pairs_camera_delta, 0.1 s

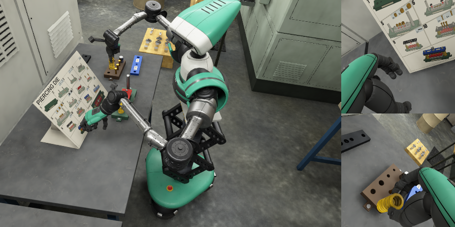R -351 -325 1440, -11 70 71, -14 -71 69, 23, tips 15 27 124, 24 65 125, 5 65 125, -10 41 57, -21 40 52. L -332 63 1087, -10 70 71, 98 -3 17, 54, tips 15 -12 124, 24 -81 126, 6 -82 126, -10 -40 66, -21 -39 59. Base. Camera 1849, 11 -70 -70

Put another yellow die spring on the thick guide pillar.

R: position x=+36 y=+12 z=-39 rotation rx=+0.0 ry=+0.3 rz=-0.3 grip=-14 thumb thumb_x=+2 thumb_y=+21 thumb_z=-7 index index_x=-2 index_y=-12 index_z=-4 middle middle_x=+0 middle_y=-11 middle_z=-5 ring ring_x=-1 ring_y=+1 ring_z=-1 little little_x=+0 little_y=+1 little_z=-1 | L: position x=+0 y=+0 z=+0 grip=+1 thumb thumb_x=+0 thumb_y=+1 thumb_z=+0 index index_x=+0 index_y=+0 index_z=+0 middle middle_x=+0 middle_y=+0 middle_z=+0 ring ring_x=+0 ring_y=+0 ring_z=+0 little little_x=+0 little_y=+0 little_z=+0 | base forward=+0 left=+0 turn_left=+0.0
